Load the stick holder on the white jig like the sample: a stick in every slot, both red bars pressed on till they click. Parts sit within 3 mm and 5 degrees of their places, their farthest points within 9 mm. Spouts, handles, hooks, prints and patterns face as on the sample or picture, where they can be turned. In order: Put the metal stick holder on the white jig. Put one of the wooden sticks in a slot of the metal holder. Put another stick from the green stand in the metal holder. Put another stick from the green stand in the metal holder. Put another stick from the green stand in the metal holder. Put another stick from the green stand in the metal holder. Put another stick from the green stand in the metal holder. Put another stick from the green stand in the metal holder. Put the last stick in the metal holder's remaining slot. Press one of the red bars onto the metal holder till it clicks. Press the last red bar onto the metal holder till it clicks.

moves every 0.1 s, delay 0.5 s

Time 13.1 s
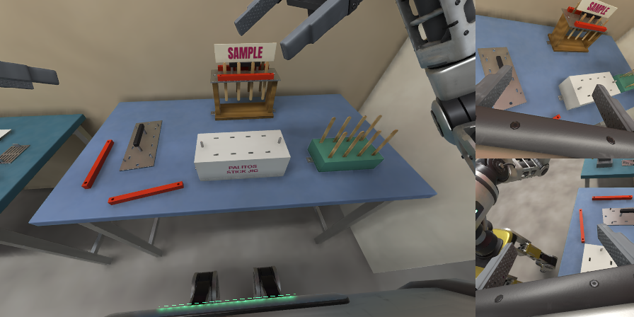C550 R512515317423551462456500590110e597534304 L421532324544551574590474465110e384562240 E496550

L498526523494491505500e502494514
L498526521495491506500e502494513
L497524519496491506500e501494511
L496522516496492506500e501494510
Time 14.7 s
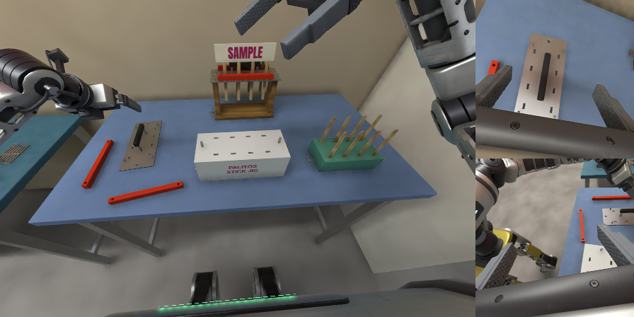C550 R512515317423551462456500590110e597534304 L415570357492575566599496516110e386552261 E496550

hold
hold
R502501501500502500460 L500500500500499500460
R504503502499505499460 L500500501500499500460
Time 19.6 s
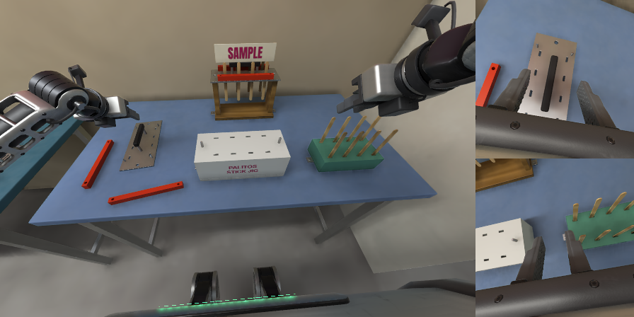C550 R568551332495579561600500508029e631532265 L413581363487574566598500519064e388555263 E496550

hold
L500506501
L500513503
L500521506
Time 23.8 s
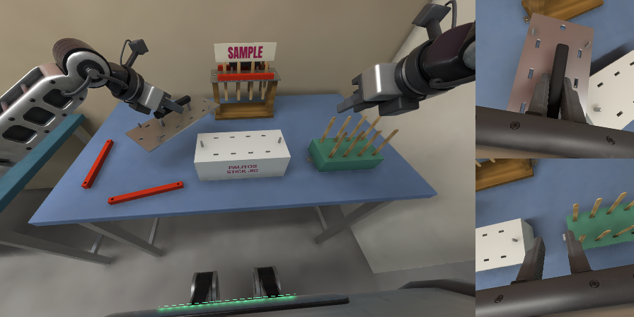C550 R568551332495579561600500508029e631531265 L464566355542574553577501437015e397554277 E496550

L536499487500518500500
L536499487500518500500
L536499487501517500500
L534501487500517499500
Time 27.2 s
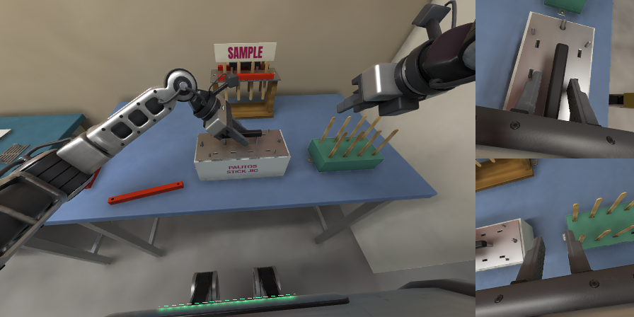C550 R568551332495579561600500508029e631531265 L512579339567574505507500400035e422561292 E496550

L456497502495484504500
L457501502495483504500
L457503502495483504500
L456504502494483505500
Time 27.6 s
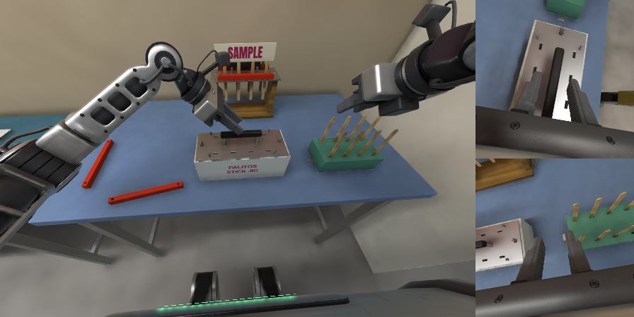C550 R568551332495579561600500508029e631531266 L506568339566575507511500401035e418555293 E496550

L457504502494483505500
L457505503495483504500
L455508502495483504500
L454509501495484504500
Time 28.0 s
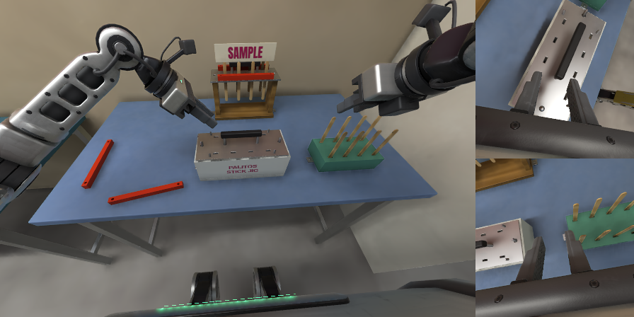C550 R568551332495579561600500508029e631531265 L487565339559579516534494406035e406552287 E496550

L455510501494484505500
L454513502494483505500
L454515501495483505500
R502502500 L453516501495483504500
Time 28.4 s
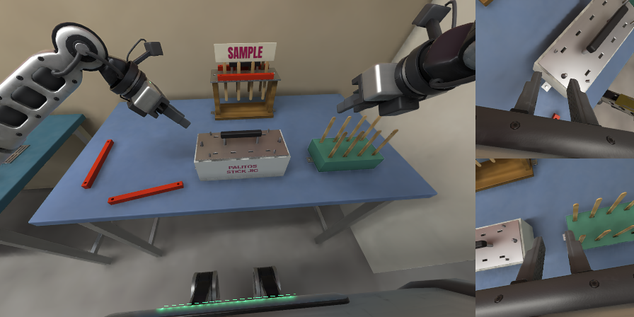C550 R568551332495579561600500508029e631531265 L468566340549584524558489419035e396549279 E496550

R506506500 L453518501495483504500
R513514500 L453520500495483505500
R521522500 L453521500494483505500
R524530502 L453522500494483504500
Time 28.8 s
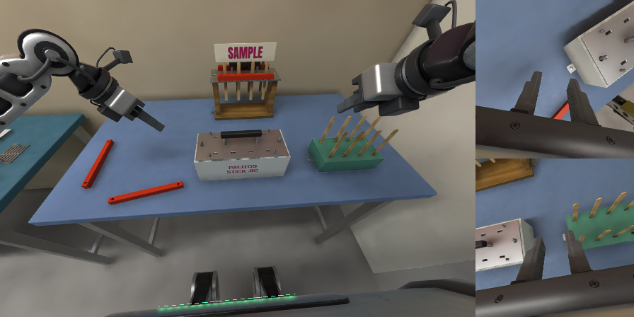C550 R568551332495579561600500508029e631531265 L447571341536589527577488437035e389547270 E496550

R521537507 L453524500495483504500
R514540510 L452525500495483505500
R506538512 L453525500495483505500
R501531512 L454523500495484505500
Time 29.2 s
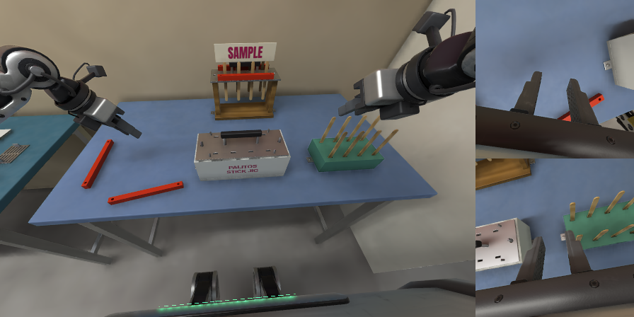C550 R571554332495579561600500508029e632531261 L427579341523593528591489460035e385546262 E496550

R499521508 L457522499495485504500
R500511504 L465519499496488503500
R500504501 L476513500498491503500
L487507500499495502500
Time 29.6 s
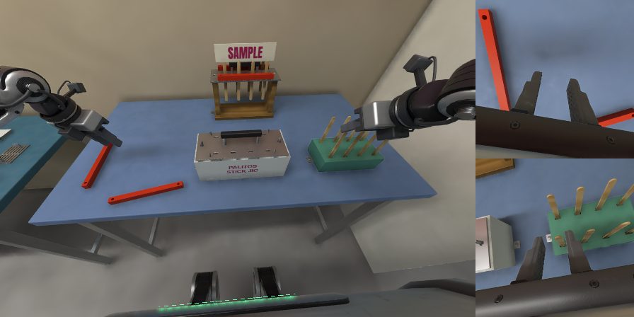C550 R580569335495579561600500508029e635529251 L406589341510597524599493486035e383546258 E496550

L495502500
R500500500
hold
hold
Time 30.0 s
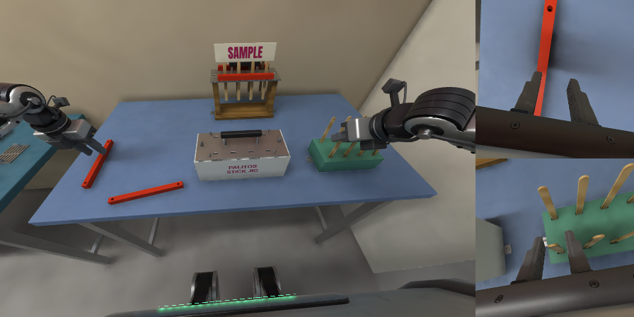C550 R580579339495579561600500508029e634532254 L387599341500598518600498509035e384547259 E496550

hold
R500500500501500500471
hold
hold
hold
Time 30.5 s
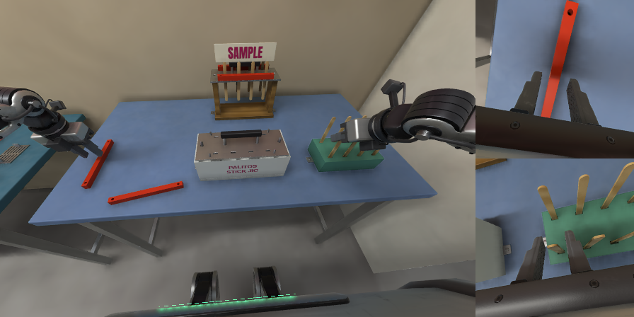C550 R580580339495579561600500508029e634532254 L384601341498599517599500513035e384547259 E496550

R500499500
R500492500
R500483500
R500470500
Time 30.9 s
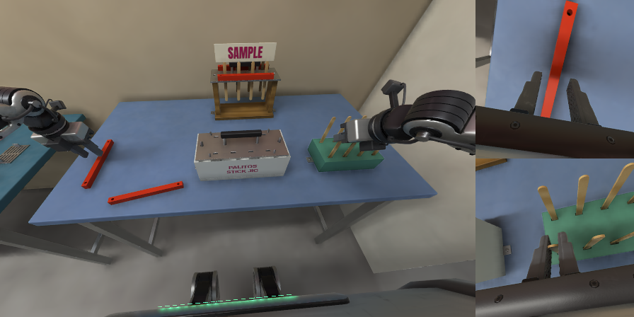C550 R580580339495578562600500508011e634532254 L384601341498599517599500513035e384547259 E496550

R499459500
R496452501
R490451504e495499523
R476460509e488502540
R462471514e480506554
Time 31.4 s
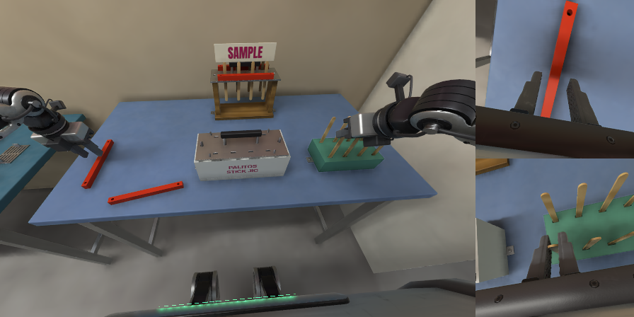C550 R580574339495578562600500508011e634532254 L384601341498599517599500513035e384547259 E496550

R454485517e472506558
R450495517501501500500
R448500516
R447501514501500500500
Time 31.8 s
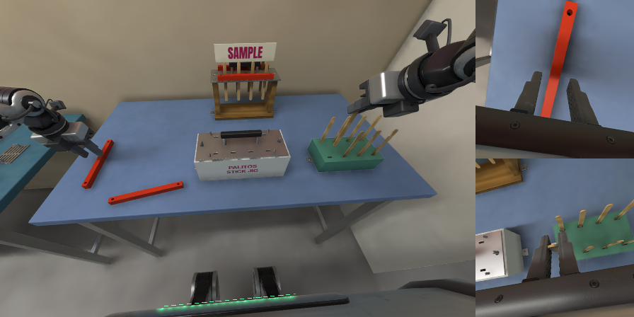C550 R577554340495578562600500508011e633531259 L384601341498599517599500513035e384547259 E496550

R447500511
R447500508
R446499504
R446500501
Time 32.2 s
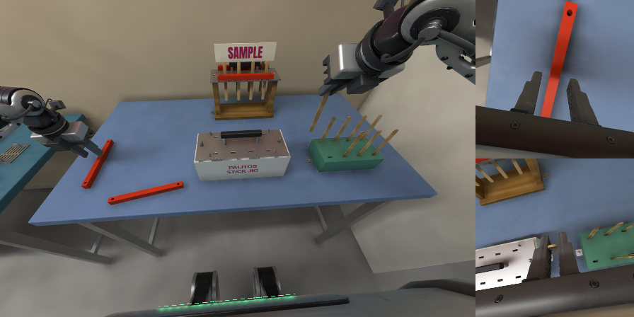C550 R556548347496578562600500507011e622533282 L384601341498599517599500513035e384547259 E496550

R446500499501500500500
R446500497e455486517 Le500499500
R446500496e456480513 Le500499501
R447500496
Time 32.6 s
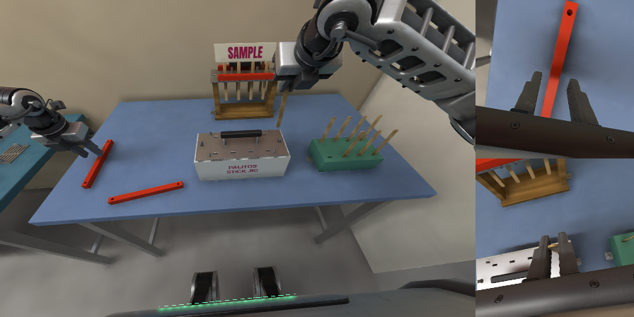C550 R533548351496578563600500507011e603533301 L384601341498599517599500513035e384547259 E496550

R451506496
R459511497
R476514498
R491515499
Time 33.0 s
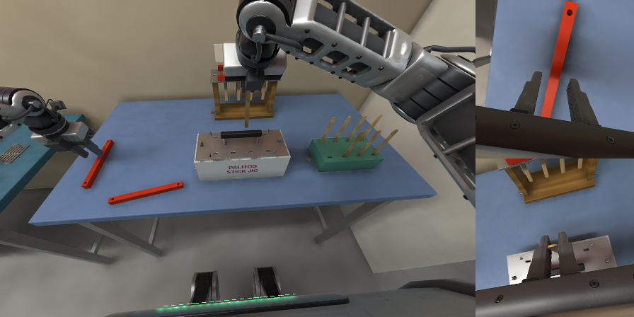C550 R509548350496577563600499507011e582530311 L384601341498599517599500513035e384547259 E496550

R498510500
hold
hold
hold
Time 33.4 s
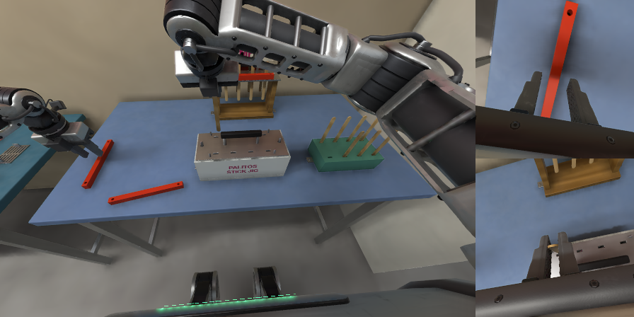C550 R489551349496577563600499507011e563527314 L384601341498599517599500513035e384547259 E496550

R500503500500499500500
R500507499
R500510499
R500513500
R501524500
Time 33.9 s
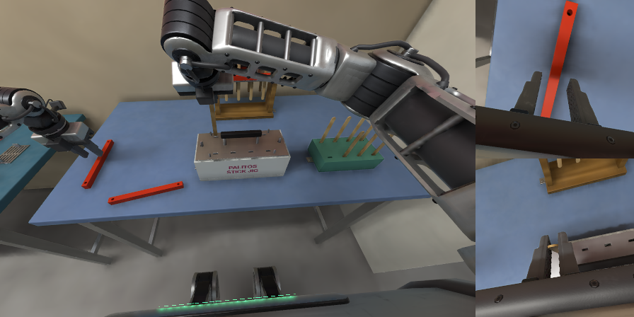C550 R488555349496577563600500507011e561529314 L384601341498599517599500513035e384547259 E496550

R501534500
R500537500
R500535500
R500527500
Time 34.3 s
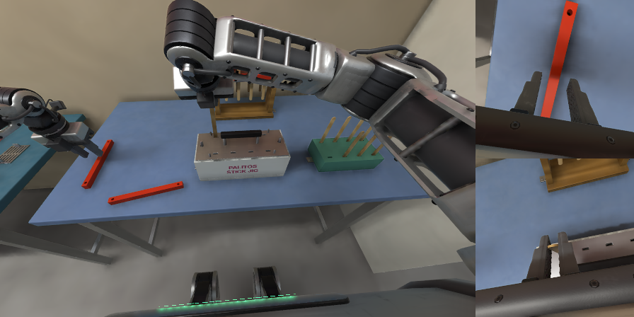C550 R488557349495577564600500508011e561531314 L384601341498599517599500513035e384547259 E496550

R500518500
R500508500
hold
R500500500
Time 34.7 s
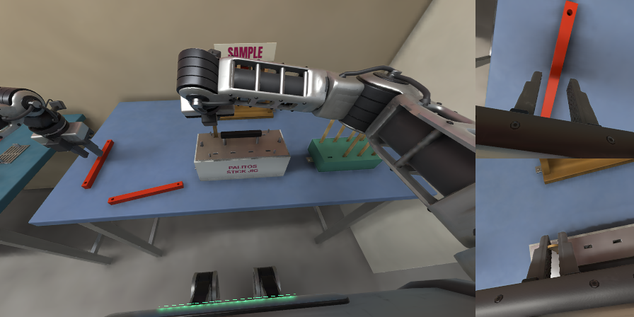C550 R488570349495577563600500508011e563537313 L384601341498599517599500513035e384547259 E496550

hold
R500500500500500500517
hold
hold
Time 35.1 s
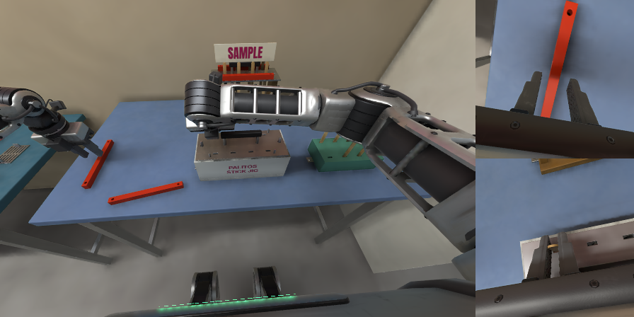C550 R488579349495577563600500508011e563542312 L384601341498599517599500513035e384547259 E496550

hold
R500499499
R500493497
R501486495
R504475490
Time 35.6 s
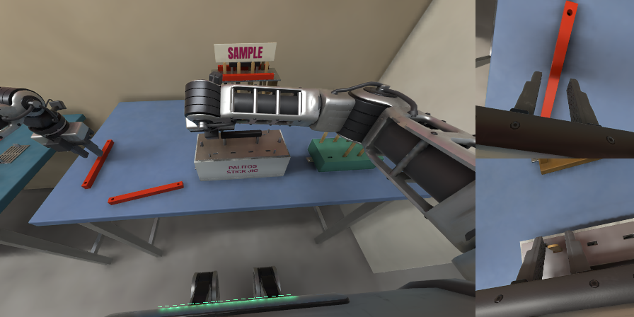C550 R488579349495577563600500508028e563542312 L384601341498599517599500513035e384547259 E496550

R510466486
R525470486
R541480489499500500500
R550491492
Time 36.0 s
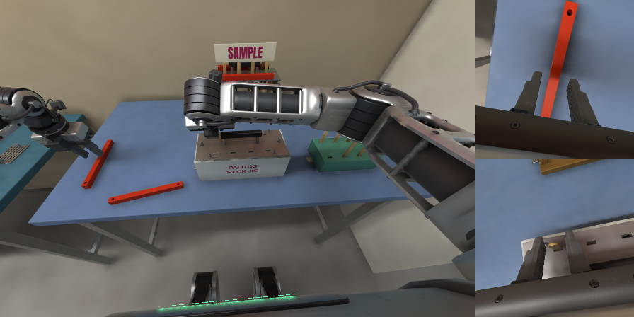C550 R488577348495577563600500508028e563541312 L384601341498599517599500513035e384547259 E496550

R552498495
R553501496
R553501496
R553501495
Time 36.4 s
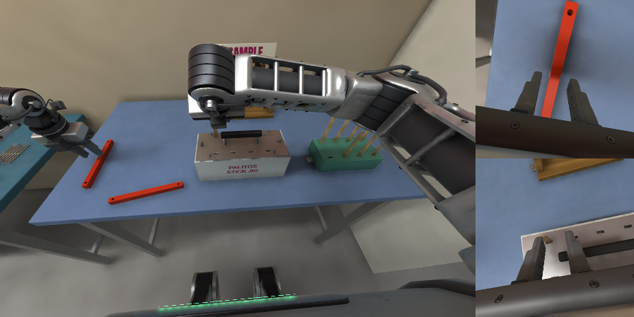C550 R496565342495577563600500508028e568536313 L384601341498599517599500513035e384547259 E496550

R553501495e551496466
R553501495
R552500496499500500500
R552500496
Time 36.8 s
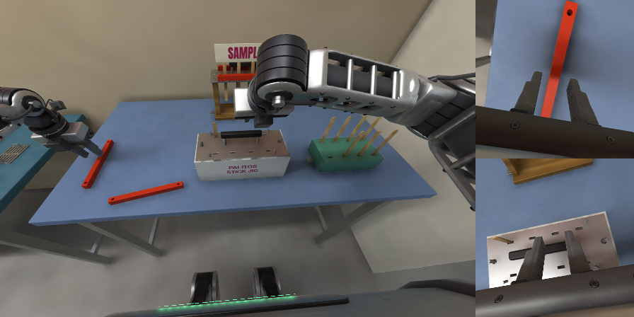C550 R519563340495577563600500508028e590536307 L384601341498599517599500513035e384547259 E496550

R553500496
R553501495
R553501495
R553500495
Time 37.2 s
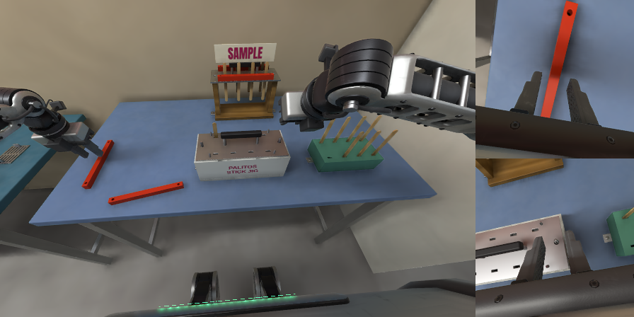C550 R543564338495578563600500508028e613536293 L384601341498599517599500513035e384547259 E496550

R553501496499501500500
R551506499
R544514502
R527526508
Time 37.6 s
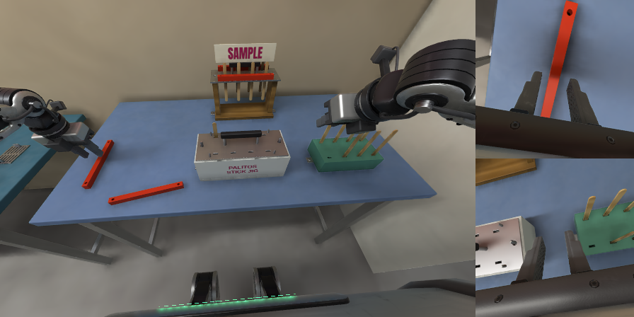C550 R566564336494578562600500508028e629533269 L384601341498599517599500513035e384547259 E496550

R510534513
R500530512
R499520507
R500509503
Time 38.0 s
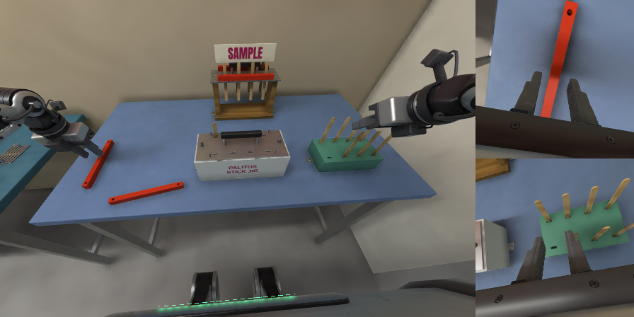C550 R588566335495579562600501508028e635527246 L384601341498599517599500513035e384547259 E496550

hold
hold
R500500499500500500472
hold
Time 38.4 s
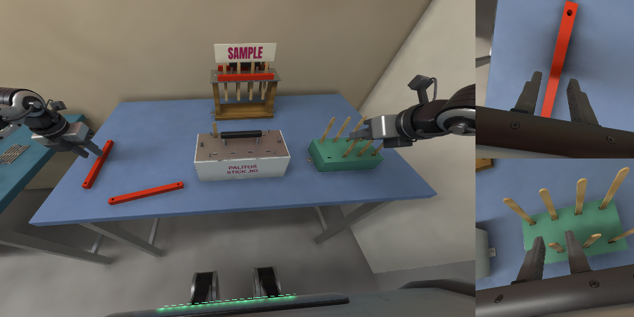C550 R592578339495579562600501508028e635527245 L384601341498599517599500513035e384547259 E496550

hold
hold
R499499500
R499493500
R500484501
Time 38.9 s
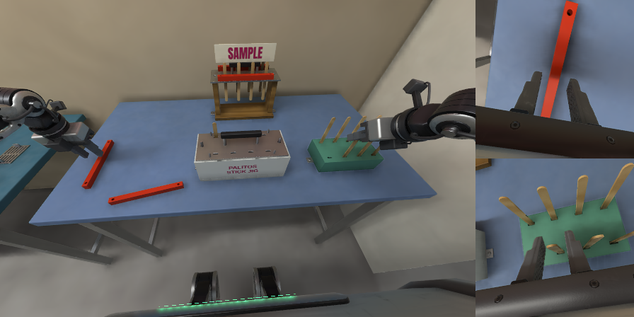C550 R593580340495579562600501508017e635528246 L384601341498599517599500513035e384547259 E496550

R500471500
R500459500
R496451501
R490451503
R476460506
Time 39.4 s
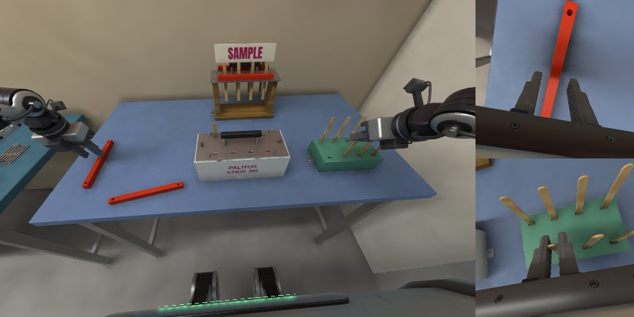C550 R592579339495579562600501508011e635528246 L384601341498599517599500513035e384547259 E496550

R463471510e491504545 Le500501500
R453484513501500500500
R449494513
R448500512501500500500
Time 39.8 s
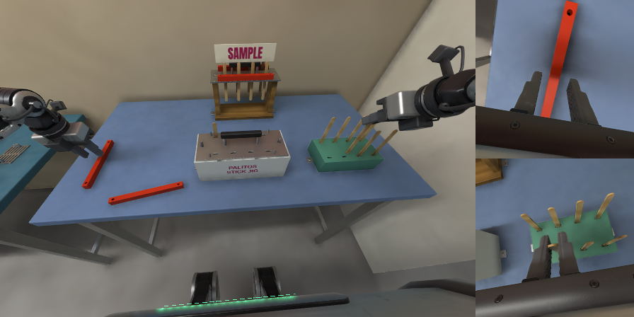C550 R592562340495578562600501508011e635527247 L384601341498599517599500513035e384547259 E496550

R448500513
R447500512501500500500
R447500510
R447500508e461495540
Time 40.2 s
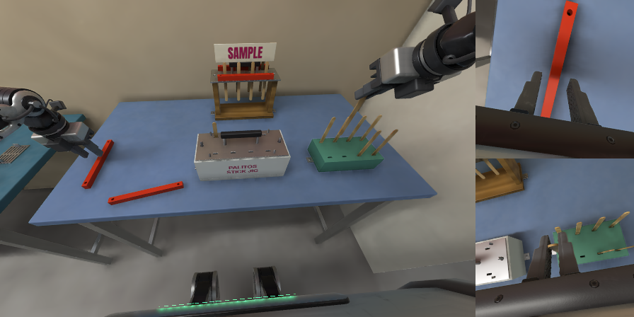C550 R577548343495578562600500508011e631528264 L384601341498599517599500513035e384547259 E496550

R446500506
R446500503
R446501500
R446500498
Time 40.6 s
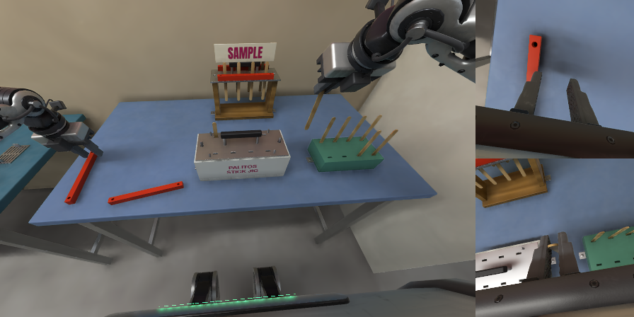C550 R554548349495578563600500508011e619530286 L384601341498599517599500513035e384547259 E496550

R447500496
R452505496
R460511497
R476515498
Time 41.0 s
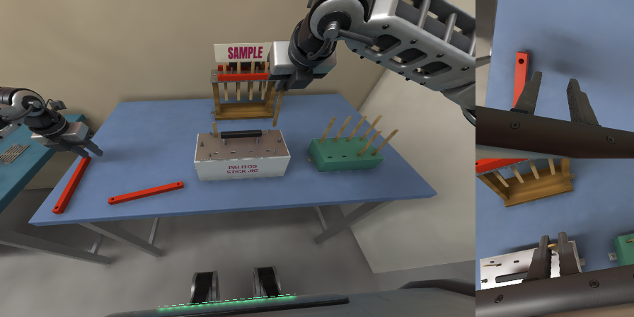C550 R530548351495578563600500507011e600528303 L384601341498599517599500513035e384547259 E496550

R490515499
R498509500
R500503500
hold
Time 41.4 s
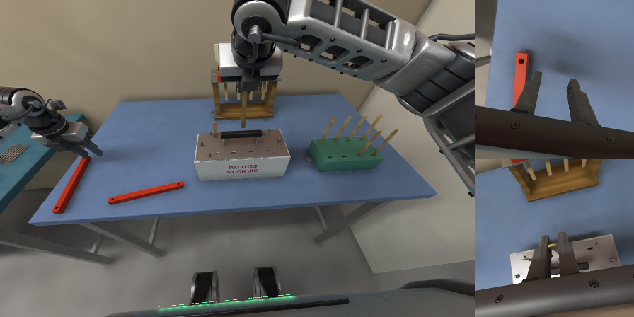C550 R508549350496577563600500507011e579527311 L384601341498599517599500513035e384547259 E496550

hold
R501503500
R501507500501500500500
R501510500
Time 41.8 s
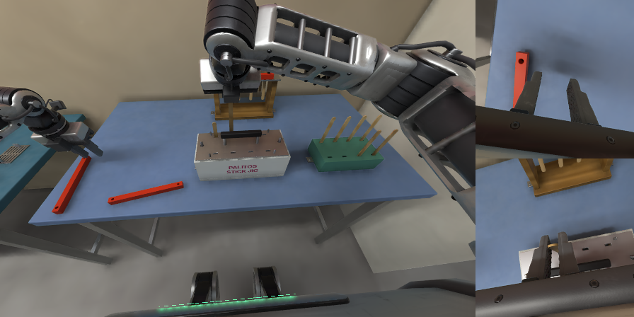C550 R501554350495577563600500508011e574529313 L384601341498599517599500513035e384547259 E496550

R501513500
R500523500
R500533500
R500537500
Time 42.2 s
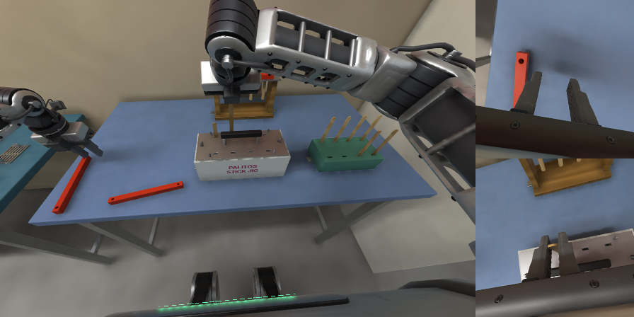C550 R501555350495577563600500508011e574529312 L384601341498599517599500513035e384547259 E496550

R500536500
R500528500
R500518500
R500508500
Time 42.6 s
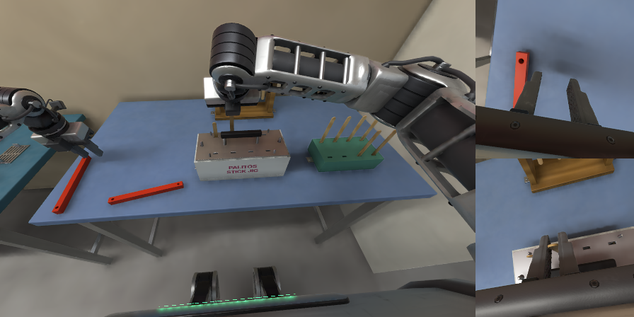C550 R501564349495577564600500508011e575533312 L384601341498599517599500513035e384547259 E496550

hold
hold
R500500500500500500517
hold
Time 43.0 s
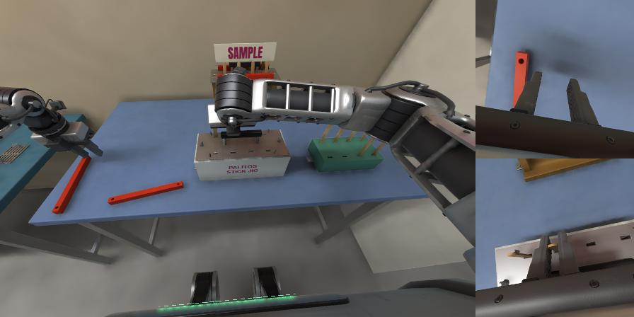C550 R501578350495577564600500508011e576541311 L384601341498599517599500513035e384547259 E496550

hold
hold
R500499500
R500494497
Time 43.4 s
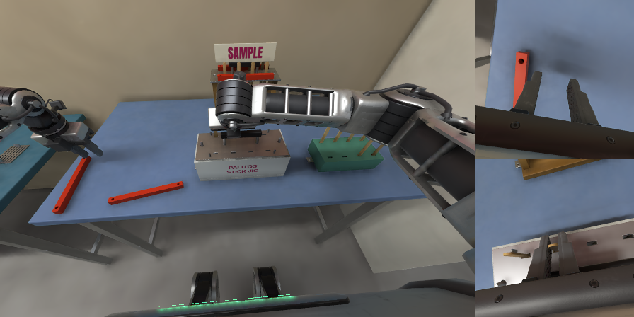C550 R501579350495577564600500508016e576542311 L384601341498599517599500513035e384547259 E496550

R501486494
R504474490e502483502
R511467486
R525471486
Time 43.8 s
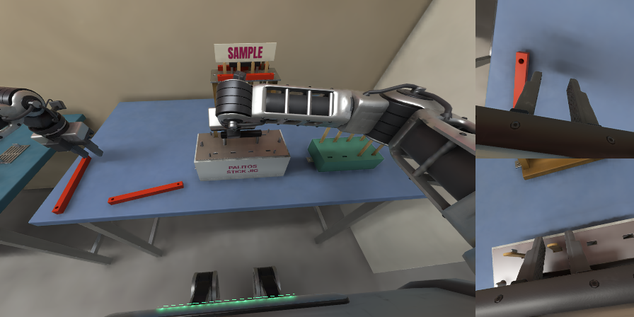C550 R501579350495577564600500508028e576542311 L384601341498599517599500513035e384547259 E496550

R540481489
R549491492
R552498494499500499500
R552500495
